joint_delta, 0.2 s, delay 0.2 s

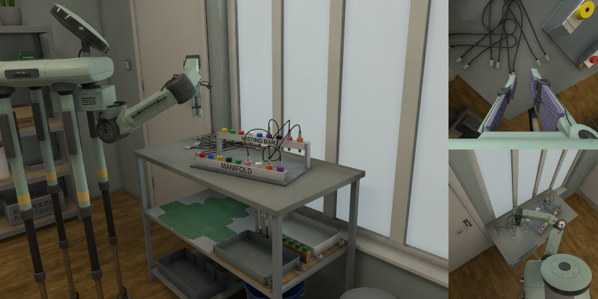R joints 24 115 -70 105 -60 102 87, 573 247 996, 1 -1 -100, 3 -100 1, 24. Torso joints 573. Base. Camera 644 -1546 1313, 3 96 -27, 100 -4 -4

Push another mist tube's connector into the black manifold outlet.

R453448414610431397644500 B500500500
